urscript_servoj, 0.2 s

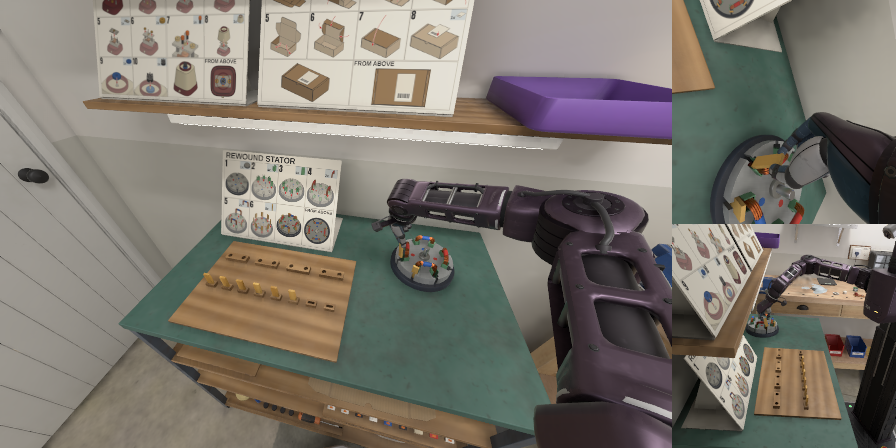R joints 100 43 -114 87 69 -68 43, 573 -258 969, -23 -33 -92, 97 0 -24, 6, tips 13 26 104, 13 52 105, 5 38 56, -8 35 50, -18 34 45. Torso joints 687. Base. Head -7 39. Camera 136 -13 1419, 77 -10 -63, -13 -99 0
servoj([1.7493, 0.7531, -1.9881, 1.5167, 1.2023, -1.1922, 0.7422])
rq_move(237)
set_thumb([0.013, 0.026, 0.104])
set_index([0.013, 0.052, 0.105])
set_middle([0.005, 0.038, 0.056])
set_ring([-0.008, 0.035, 0.050])
set_little([-0.018, 0.034, 0.045])
set_torso([0.687])
set_base([0.000, 0.000, 0.0000])
set_head([-0.1274, 0.6867])

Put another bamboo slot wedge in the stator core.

servoj([1.7336, 0.7579, -1.9912, 1.5138, 1.1891, -1.1772, 0.7456])
rq_move(255)
set_thumb([0.013, 0.031, 0.103])
set_index([0.013, 0.046, 0.104])
set_ring([-0.008, 0.034, 0.051])
set_base([0.000, 0.000, 0.0003])
set_head([-0.1245, 0.6887])
